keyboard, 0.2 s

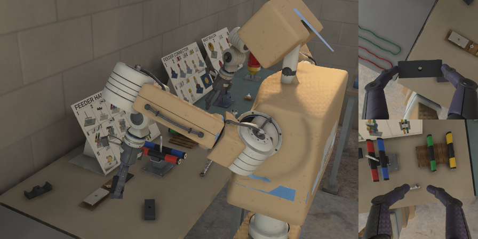R 157 653 1539, -27 94 21, 62 0 78, 35, tips 0 -26 146, 0 25 146. L -153 689 1005, -31 95 -1, -3 0 100, 86, tips 0 55 146, 0 -47 147. Base. Camera 894, 2 43 90, 100 -4 0

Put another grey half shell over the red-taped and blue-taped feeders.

R> r1 s2 x1 L> s2 x15 B 4 -3 -1.0
